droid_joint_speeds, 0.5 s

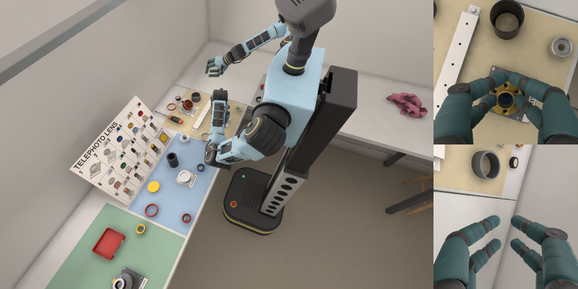R joints 66 88 -94 124 -155 33 -125, 500 -341 160, 74 8 -67, 64 24 73, 13, tips 19 -15 131, 19 14 131, -19 14 131, -19 -14 131. L joints 31 3 -70 94 30 -77 90, 353 -152 55, 13 -39 -91, -95 -30 0, 0, tips 19 10 128, 19 -6 127, -19 -19 131, -19 19 131. Torso joints 785. Base. Camera 70 616 937, 21 -52 -83, -93 -37 0

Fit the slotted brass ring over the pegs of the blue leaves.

[0.00, 0.00, 0.00, 0.00, 0.00, 0.00, 0.00, 0.89, 0.000, 0.000, 0.000, 0.000, 0.000, 0.000, 0.000, 0.000, 0.000, 0.000, 0.000, 0.000, 0.00, -0.02, 0.00, -0.01, -0.01, -0.01, 0.02, 1.00, 0.000, 0.000, 0.000, 0.000, 0.000, 0.000, 0.000, 0.000, 0.000, 0.000, 0.000, 0.000, 0.000, 0.000, 0.000, 0.000]
